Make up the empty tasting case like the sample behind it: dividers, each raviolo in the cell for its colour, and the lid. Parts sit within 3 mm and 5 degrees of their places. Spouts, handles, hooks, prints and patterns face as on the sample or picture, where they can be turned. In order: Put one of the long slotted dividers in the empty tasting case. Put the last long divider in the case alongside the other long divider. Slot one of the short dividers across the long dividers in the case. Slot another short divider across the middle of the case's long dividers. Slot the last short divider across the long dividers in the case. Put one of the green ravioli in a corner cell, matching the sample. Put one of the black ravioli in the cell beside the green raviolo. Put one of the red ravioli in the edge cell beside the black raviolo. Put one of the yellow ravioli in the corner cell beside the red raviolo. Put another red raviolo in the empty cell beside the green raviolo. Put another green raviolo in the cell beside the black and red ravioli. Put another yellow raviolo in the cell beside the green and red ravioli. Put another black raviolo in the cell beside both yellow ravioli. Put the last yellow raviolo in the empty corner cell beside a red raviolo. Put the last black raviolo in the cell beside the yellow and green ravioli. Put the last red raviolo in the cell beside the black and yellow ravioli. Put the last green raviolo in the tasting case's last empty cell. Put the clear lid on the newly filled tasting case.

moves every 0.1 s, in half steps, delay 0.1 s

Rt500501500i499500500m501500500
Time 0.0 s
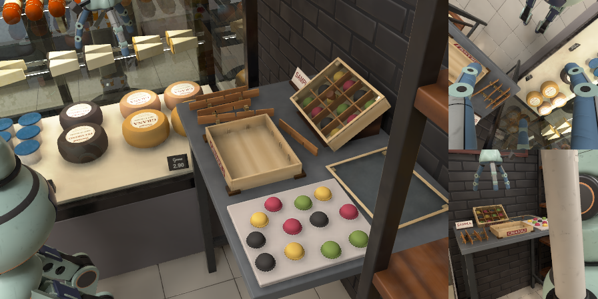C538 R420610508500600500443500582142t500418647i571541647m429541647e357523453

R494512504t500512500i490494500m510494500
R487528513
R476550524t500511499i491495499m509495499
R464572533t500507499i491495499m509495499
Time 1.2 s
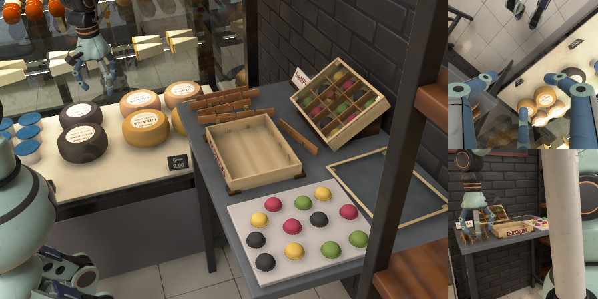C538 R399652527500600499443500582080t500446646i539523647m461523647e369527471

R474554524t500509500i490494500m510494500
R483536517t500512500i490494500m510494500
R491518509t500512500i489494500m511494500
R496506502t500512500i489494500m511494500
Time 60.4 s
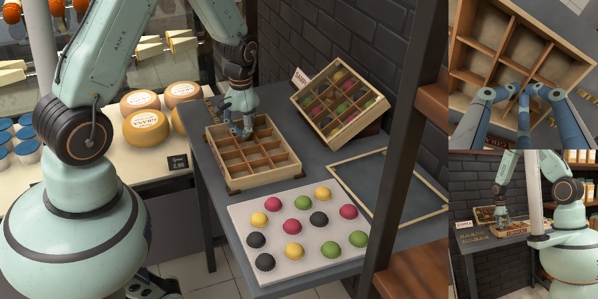C538 R499676496500600499473501596010t500484647i510507645m491507646e463543459

R500462500
R501478502
Rt500501500
R500500500
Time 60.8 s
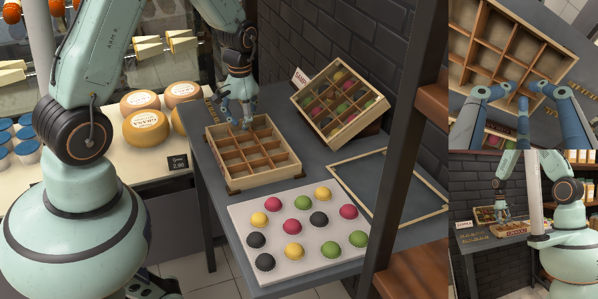C538 R499668496500600500473501596024t500479647i517510646m483510646e459539456

hold
Ri501500500
Rt500491503i508505503m492504503
Rt500471506i525514506m475514506
Rt500455504i542524504m458524504
Rt500450498i546526498m455526498
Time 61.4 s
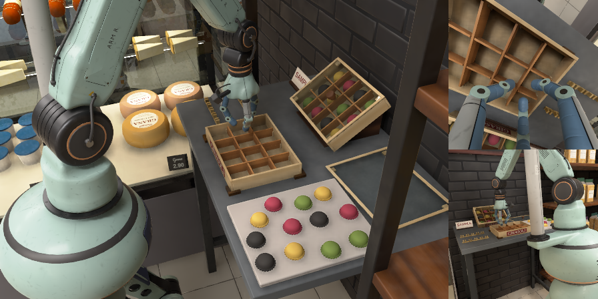C538 R499668496500600499473501596041t500470650i524514649m475514649e459539456

Rt500466495i533519494m467519494
Rt500479494
Rt500491497i507504497
Rm497502499
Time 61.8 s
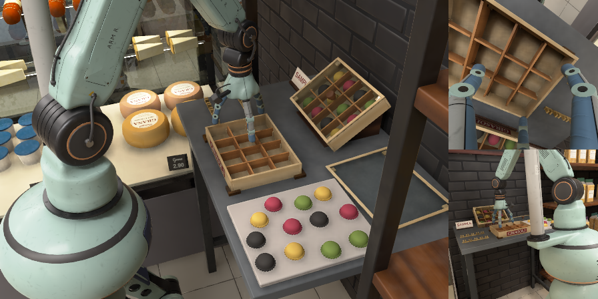C538 R499668496500600499473501596141t500421648i568539648m432539648e459539456

Rt500501500i499499500m502499500
R502500495500496500500t500516500i490494500m511494500
R507500486500492500500t500514500
R513500475500490500500t500511499i491495499m509495499
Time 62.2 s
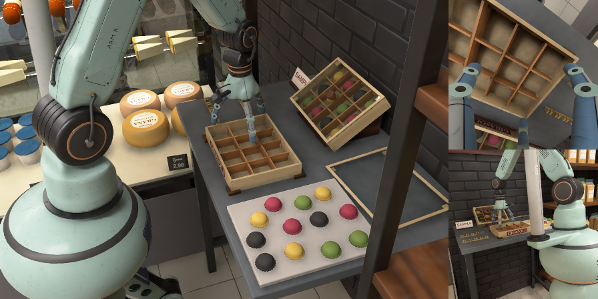C538 R499668495500600499472501596140t500421647i568539647m433538647e459539456

R517500464500488500500t500506499i491495499m509495499
R522500455500486500500t500505500i490495500m510494500
R525500447500484500500t500505500i489494500m511494500
R528500444500484500500t500506500i489494500m511494500
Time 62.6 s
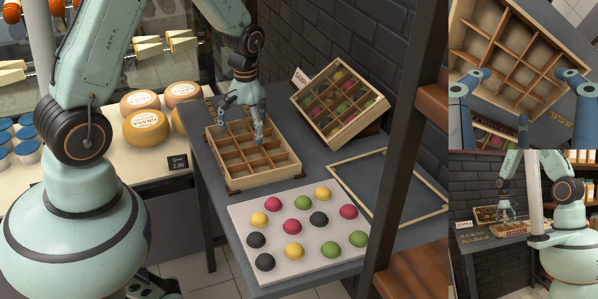C538 R503668488500600500463500593111t500435646i555532646m446531646e460538452

R528500444498484501500t500507500i490494500m511494500
R528500444498484501500t500508500i490494500m511494499
R528500444499486498500t500509500i490494496m511494495
R527500442499486498500t500509500i490494493m510494491
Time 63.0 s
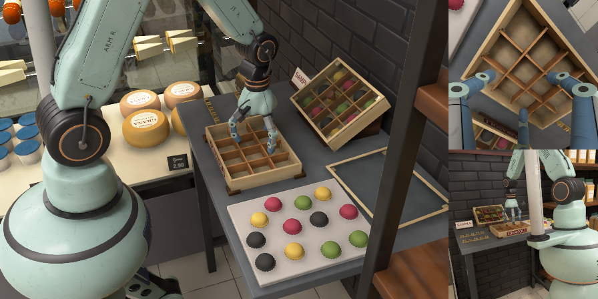C538 R509668476500600500452500588087t500442646i543525647m459524646e463538447

R525500443500484500500t500509500i489494488m511493487
R526500445500484500500t500511497i491495489m504498494
R528498444498486501500t500512493i496498494m503498495
R528498444498486501500t500512490i497498497m502499498
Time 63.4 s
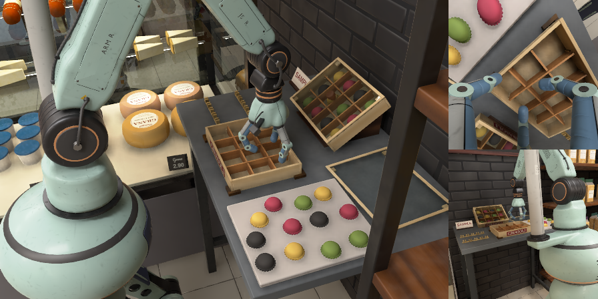C538 R515668463500600500442500581059t500454646i529517636m472516635e465538442

R528500444499484498500t500511490i500500499m500500499
R528502444499484498500t500510497i492495496m507496496
R527500442500484500500t500499501i499499500m501499500
R527500442500486500500t500500497
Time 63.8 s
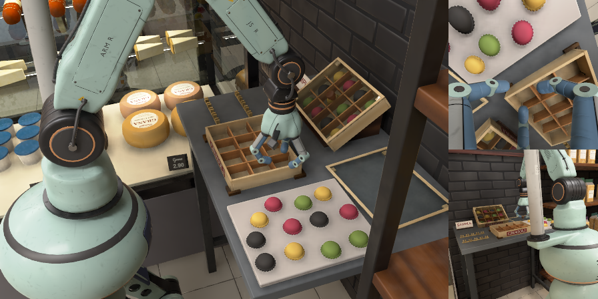C538 R521668451500600500433500574046t500469635i527515632m473516633e467538437

R526500445498486501500t500501497i499500500m501499500
R526500445498484501500t500498499i502501500m499501500
R527502447499484498500t500501499m499501500
R524510455499486498500
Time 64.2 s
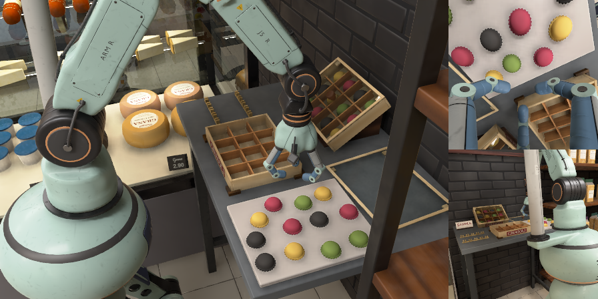C538 R527668438500600500424500565043t500469634i525514632m475514632e470540432

R517520464500486500500
R511526475500484500500
R507528486500484500500
R503522497499488498500
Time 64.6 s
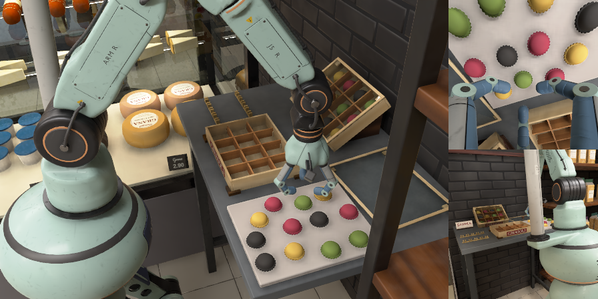C538 R531672430500600500417500556045t500469633i527515632m474515633e475543429

R500516500499492498500
R500508500
hold
R500500500
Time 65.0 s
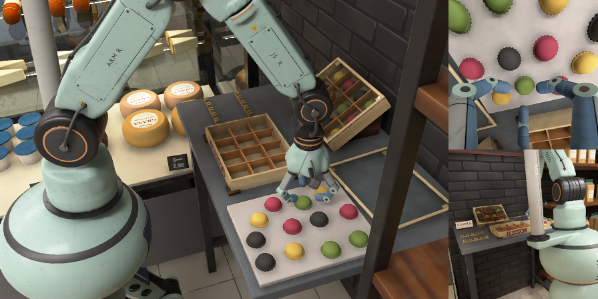C538 R532676429500600500414500550045t500469633i527515632m474515633e477545429

hold
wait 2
R499508503
R500516504
R500518504
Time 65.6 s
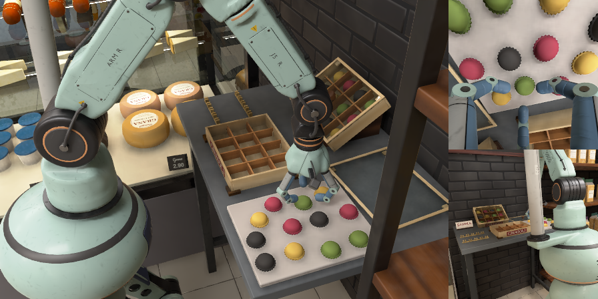C538 R532676429501600500414501551045t500469633i527515632m474515633e477545429

R500516504
R501520502
R500526500
R500518500
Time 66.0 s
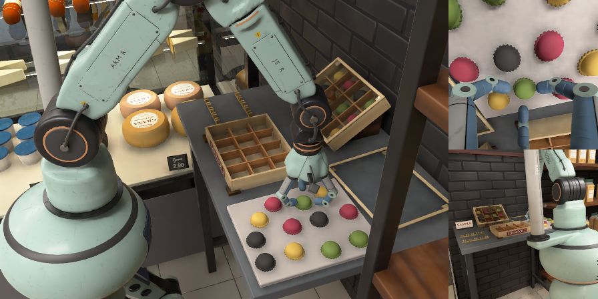C538 R532680430501600500414500551045t500469633i527515632m474515633e480547429

hold
hold
hold
R500504500t500503499i496498500m504497500
R500508500
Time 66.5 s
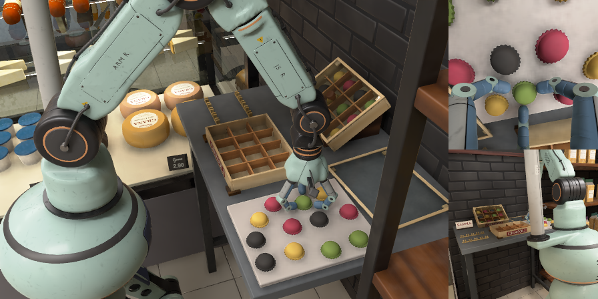C538 R532683430501600500414500551045t500469633i527515632m474515633e481549429

Rt500506500i496498500m504497500
Rt500505500i499499500m505498500
Rt500505500i501501500m501500500
Rt500499500i499500500m501500499
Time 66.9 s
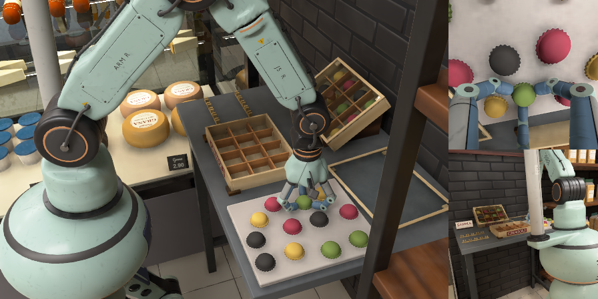C538 R532683430501600500414501551036t500474633i524513632m477513633e482549429

Rt500501498i495498498m504498497
R500498500i494497497m505496497
R500494500t500502499i495497498
R500486500t500503499i495497498m506497498
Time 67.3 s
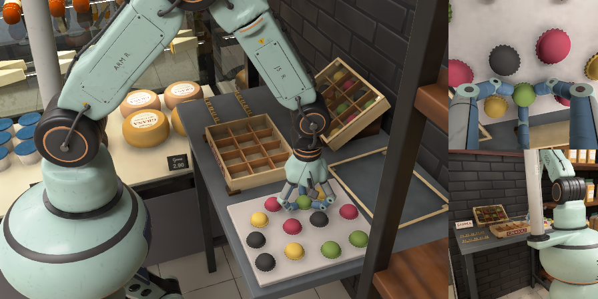C538 R532683430501600500414500551035t500475632i523513632m478513632e482549429

R500476500i494497498
R498458505t500505498i493497497m507497497
R495448518m507496496
R486462552
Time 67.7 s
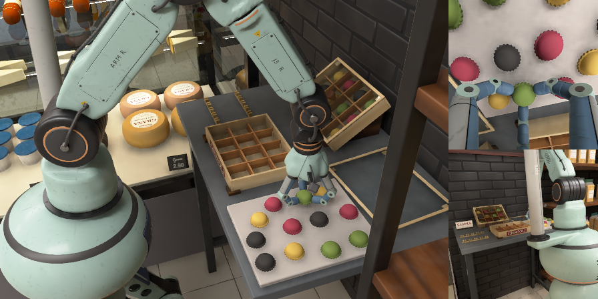C538 R531678431501600500414500551035t500474632i523512632m478512633e478546429

R477482587499498503500i492497496
R474494604m507495496
R474500604
R475504592
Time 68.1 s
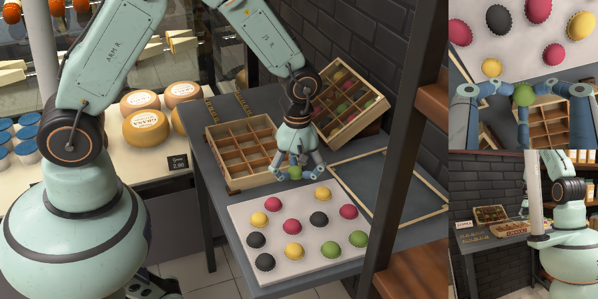C538 R527672447500600499413500550035t500475632i523513632m478512633e473542436

R480510574502498499500
R489518549
R494522522
R499516507
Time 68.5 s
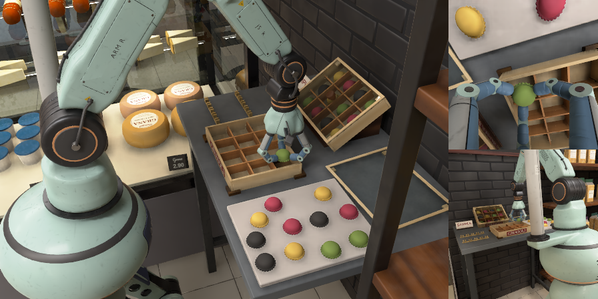C538 R523674463500600499413501549035t500475632i523513632m478512633e472543444

hold
hold
hold
R503504501t500502499i496498498m504498498
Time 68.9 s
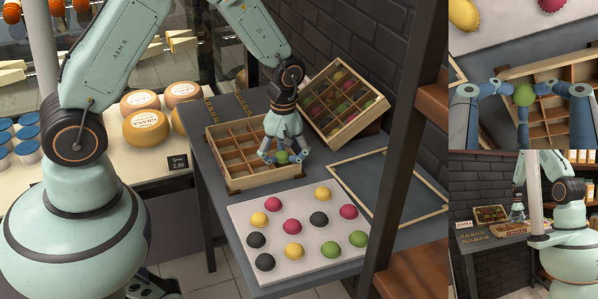C538 R523676464500600500413500549035t500475632i523513632m478512633e473545445

R505510502t500501500i499500500m501500500
Rt500498500i502501500m498501500
R500498500t500495500i504502500m496502500
R500470500i504502500m496502500
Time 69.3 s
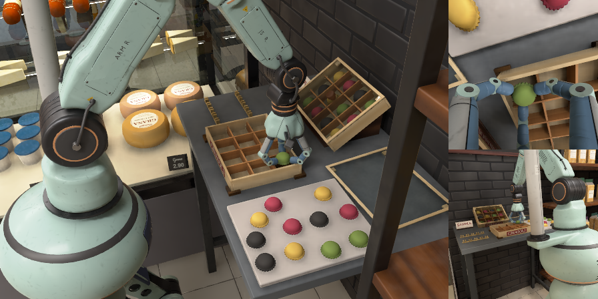C538 R523678464500600500413500549037t500474633i524513632m477513633e474546445

R498450495i502501500m496502500
R489464461500504500500i501501500
R482490425500510500500m499501500
R479502402500514500500
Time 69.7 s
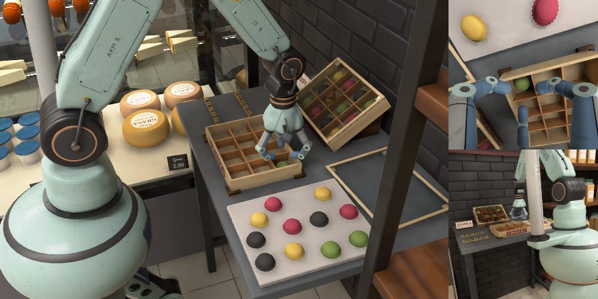C538 R522671459500600500414500551045t500470633i526515632m473515633e470541442

R478502396500516500500
R476502397498518501500
R474504398498518501500
R476502397498518501500
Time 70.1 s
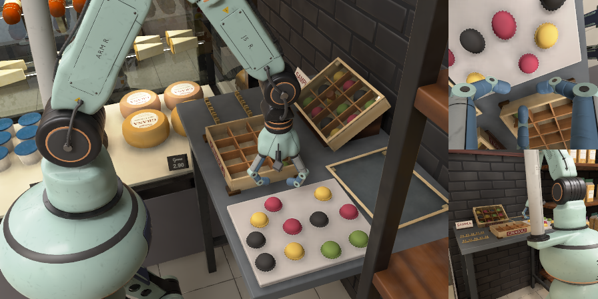C538 R517671436500600500421500562045t500469633i527515632m473515633e467537432

R476502397498518501500
R476504397498518501500
R475504395498518501500
R476502397498518501500
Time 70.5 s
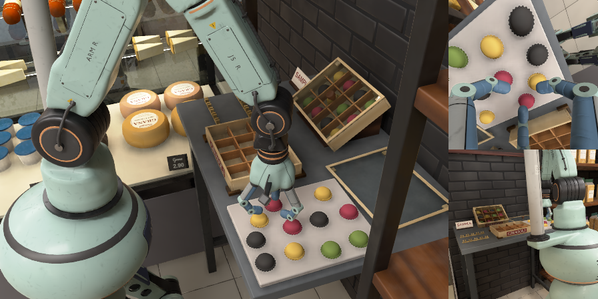C538 R511672413500600500431500572045t500469633i527515632m473515633e465536423

R477504399500518500500
R480510410498518501500
R484518428498518501500
R490524458498514501500
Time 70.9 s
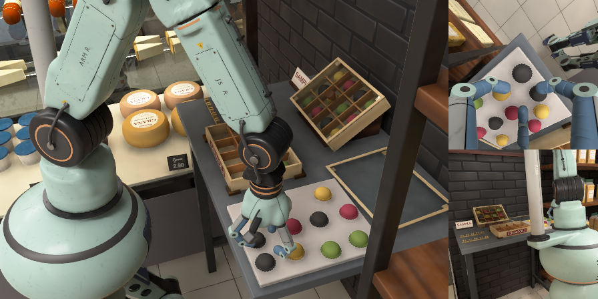C538 R507673392500600500441500581045t500469633i527515632m473515633e465537414

R496526482498508501500
R500516496
R500506500
hold
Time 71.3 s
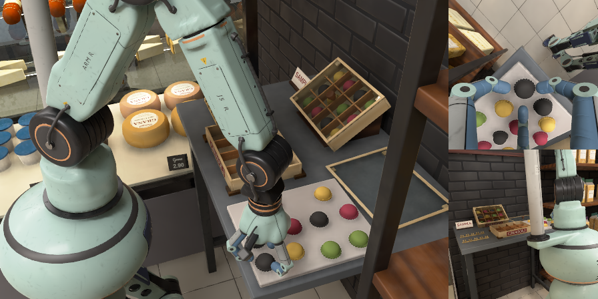C538 R506677388500600500446500584045t500469633i527515632m473515633e468539410

hold
R504520505t500503500i496498500m505498500
R506538508
R505530507t500505500i496498500m505497500
R502514504t500505500i496498500m505497500
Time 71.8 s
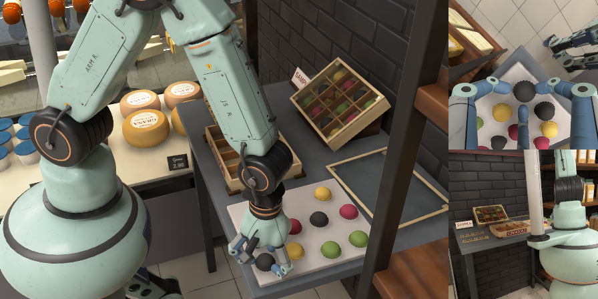C538 R506682389500600500446500584040t500471633i524514632m476514633e471542409

Rt500505500i500500501m500499500
hold
Rt500499499i498500499m502499499
Rt500501498i495498497m506497497
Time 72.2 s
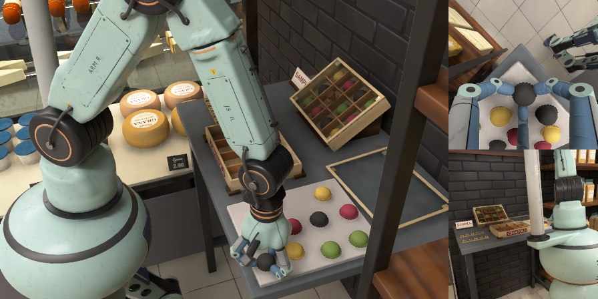C538 R507683389500600500446500584035t500476633i523513633m478512633e473543409

Rt500503497i492496496m509496496
R500498500t500504498m509496496
R500494500
R500486500
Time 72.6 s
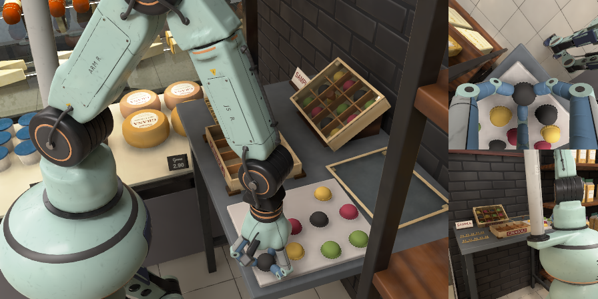C538 R506683390500600500446500584034t500475632i523513632m479511632e472543409

R500476500i492495496
R500460504
R503450516
R507462551
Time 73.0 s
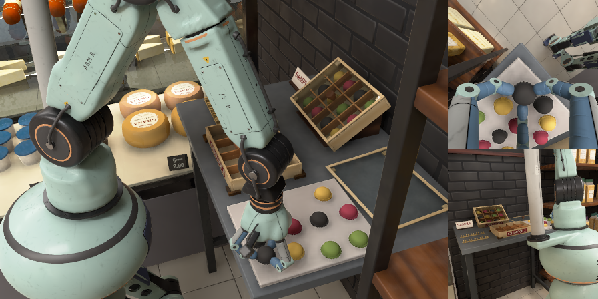C538 R507676390500600500446500584034t500475632i523513632m479511632e468539411

R511482585500496500500
R516492600500494500500
R515498603500494500500
R516500605502492499500
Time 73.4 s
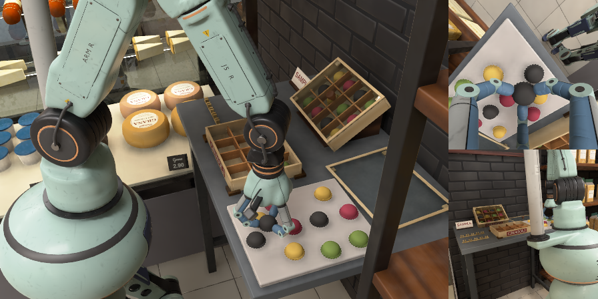C538 R509672409500600499443501582034t500475632i523513632m479511632e464536419

R516500605502492499500
R516500605503492501500
R515500603503494501500
R515500603502494499500
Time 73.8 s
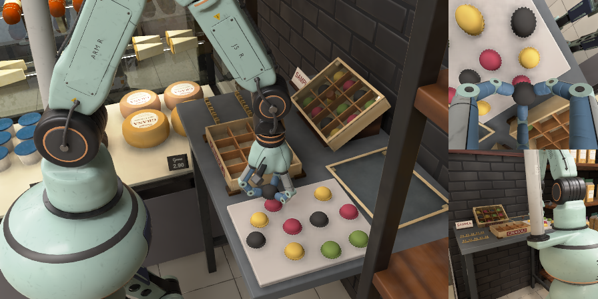C538 R512672432500600499438500579034t500475632i523513632m479511632e465536429

R515502603502492499500
R515502603502492499500
R516500605502492499500
R515500603503492501500
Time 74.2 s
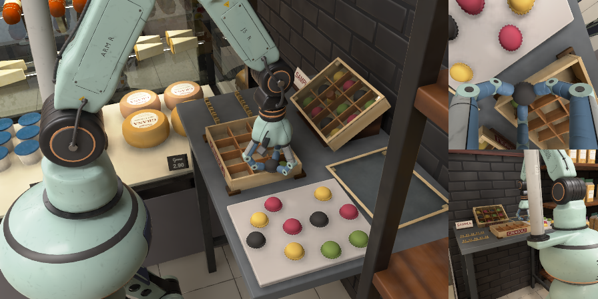C538 R516672454500600499434501575034t500475632i523513632m479511632e467538438

R514500601501494502500
R513506588500494500500i493494496m508498497
R509514570502492499500
R505522541
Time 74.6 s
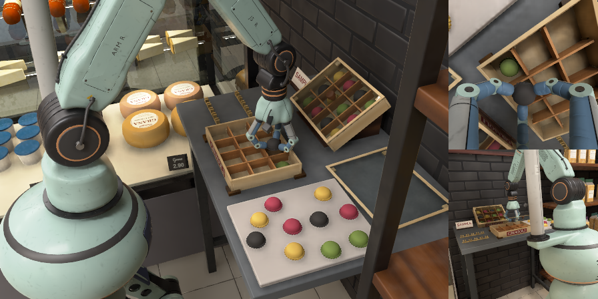C538 R518673475500600499430501572034t500475632i523513632m479511632e470543448

R503524516502496499500
R502516504
hold
hold
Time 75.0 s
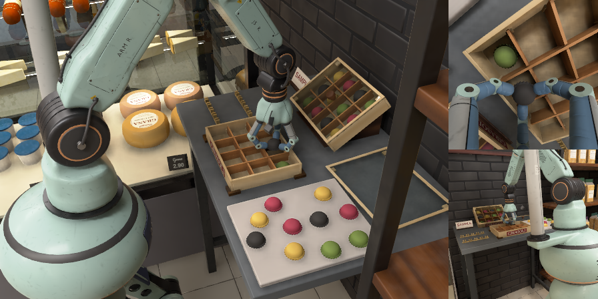C538 R519677479500600500428500570034t500475632i523512632m479511633e472546452

hold
R500504500t500502499i496497498m504499498
R502508499t500499500i499500500m501500500
Rt500498500i502501500m498501500
R500496500t500495500i504502500m496502500
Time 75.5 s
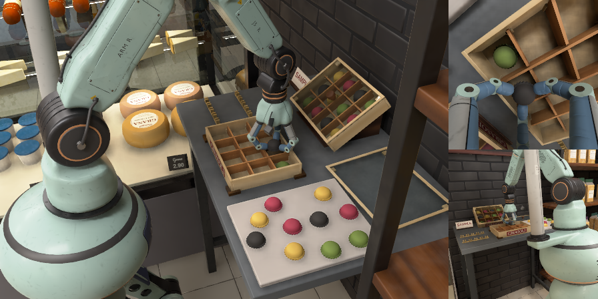C538 R519678479500600500428500570034t500475632i523512632m479511633e473547452

R499472498t500495500i504503500m495503500
R499450494i502502500m495503500
R495464465m497503500
R492490432
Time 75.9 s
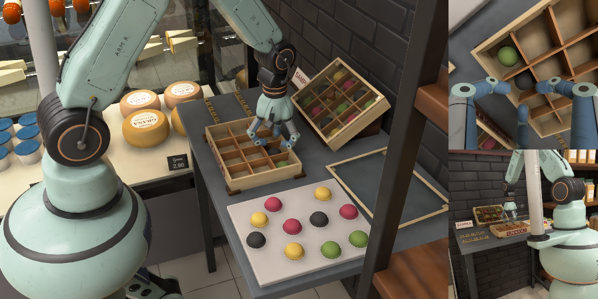C538 R519673478500600500428500570043t500470632i527515633m475513633e470544450

R494502413
R493502405
R492502403
R490504404
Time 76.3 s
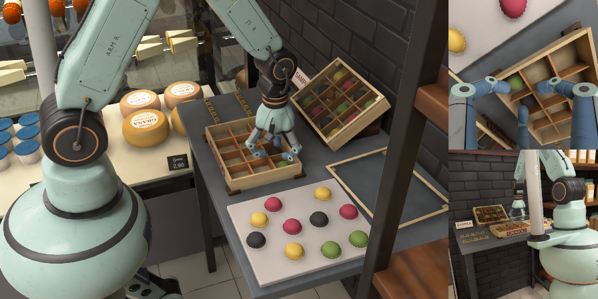C538 R518671461500600500428500570045t500469632i527515633m473515633e468540442

R490502404
R492504407
R494512422
R496520441
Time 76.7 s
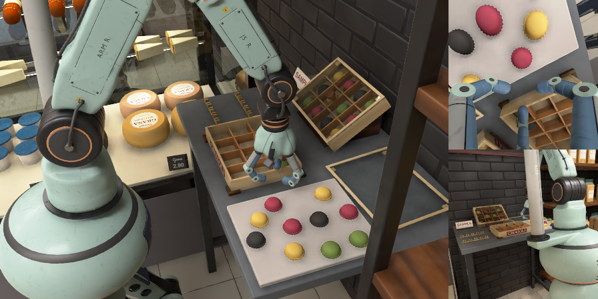C538 R516672439500600501428500570045t500469632i527515633m473515633e467538433

R498526466
R499524487
R499514498
hold
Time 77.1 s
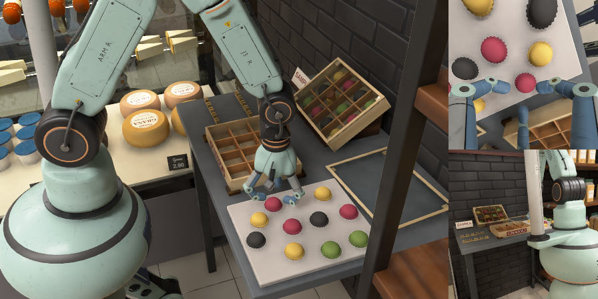C538 R515677431500600500428500570045t500469632i527515633m473515633e470540430

hold
hold
R498520496t500503500i496498500m505498500
R495538493
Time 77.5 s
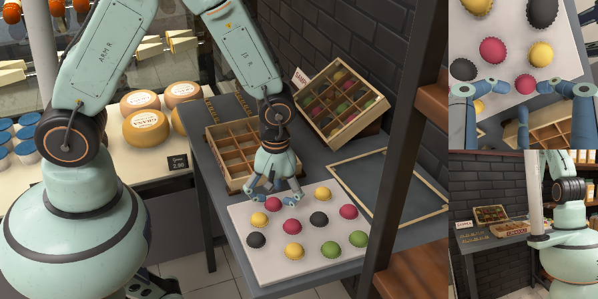C538 R515678431500600500428500570045t500469632i527515633m473515633e470540430

R498530495i496498500m505497500
R499514498t500505500i496498500m504497500
Ri500501500m502499500
R500504500t500504500i500501500m500500499
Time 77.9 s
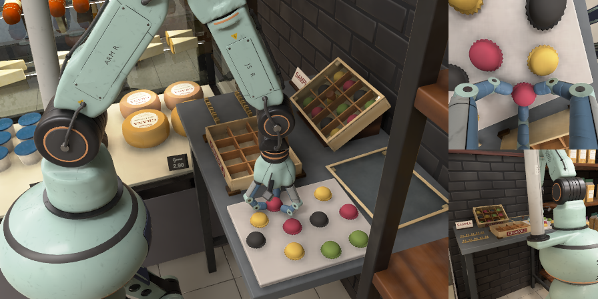C538 R514683430500600500428500570036t500474632i523513632m478513633e475543430

Rt500499500i499500500m501500499
Rt500500499i496498499m504497498
Rt500502498i493496497m507496497
R500498500t500504498i492495496m509495496
R500494500
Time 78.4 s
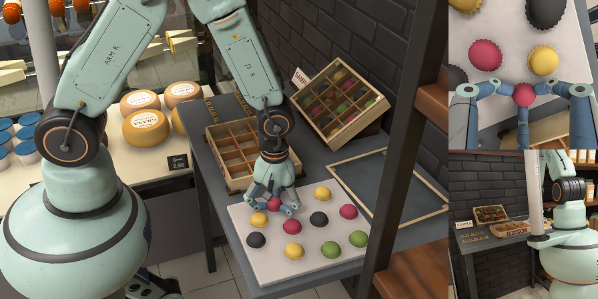C538 R514683430500600500428500570035t500474632i523513632m478512632e475543430

R500486500
R498476501t500505498i492496497m508496496
R499462503
R499452513
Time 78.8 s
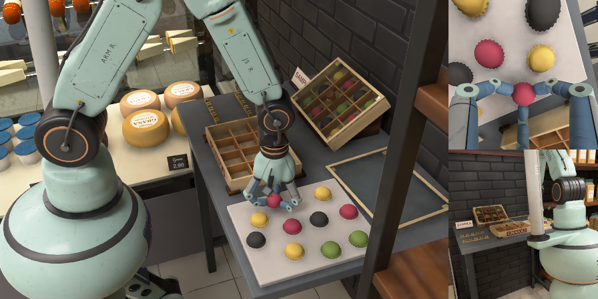C538 R514679430500600500428500570035t500474632i523512632m478512632e472541429

R501462546
R502478580
R503490597
R503498601
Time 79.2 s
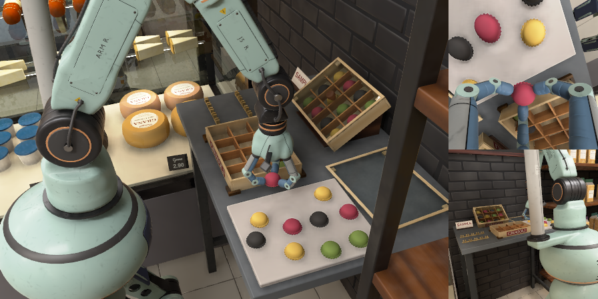C538 R514672442500600499428501570035t500474632i523512633m478512632e466537433

R501502600
R500500598
R501500600
R501500600
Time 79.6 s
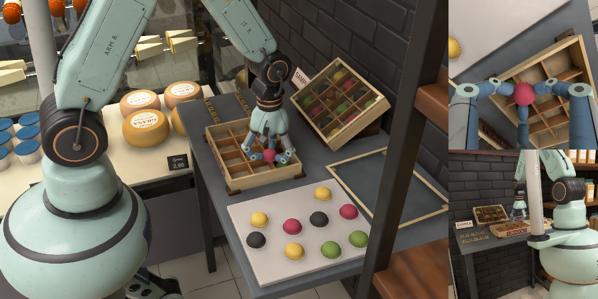C538 R514672465500600499428501570035t500474632i523512633m478512632e467539443

R502500598
R503500595
R501508582
R500516564
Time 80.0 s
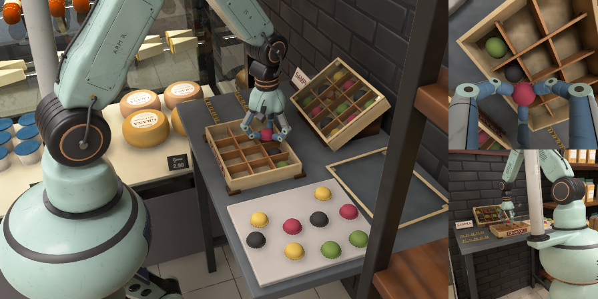C538 R515672486500600499428501570035t500474632i523512633m478512632e468543453

R502522539
R502522514
R499514503
hold
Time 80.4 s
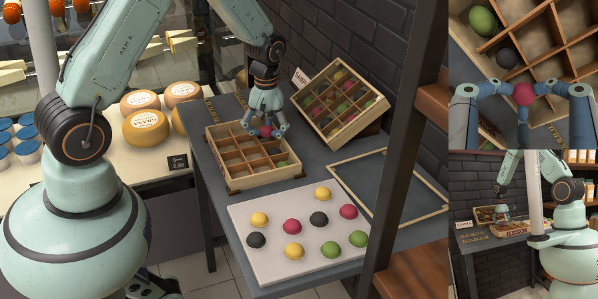C538 R515677493500600499428500570035t500474632i523512633m478512632e471548458

hold
hold
R501506497t500504498i494497496m506497497
R503510497t500501499i498499499m502499499
Rt500499500i501501500m499501500
